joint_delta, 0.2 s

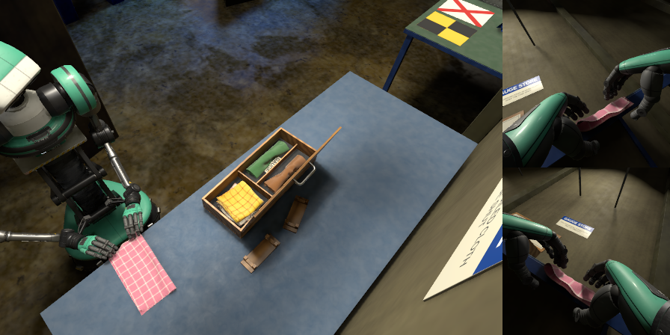R joints 49 39 -90 87 -90 -53 145, 563 -44 812, 82 42 -40, 35 18 92, 55, tips 15 12 124, 21 82 125, 4 82 125, -13 82 122, -27 84 109. L joints 2 -1 -9 89 -41 25 40, 559 48 810, 82 -39 -41, -38 17 -91, 55, tips 15 -12 125, 21 -82 125, 4 -82 125, -12 -82 122, -27 -84 109. Torso joints 239. Base. Camera 1255 22 2069, -40 40 -82, 69 73 2

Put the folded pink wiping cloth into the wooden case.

R507496502490500506508499t500500500i500500500m500500500r500500500l500500501 L514501499492499496505499t500500500i500501500r500500500l500500500 B500500500
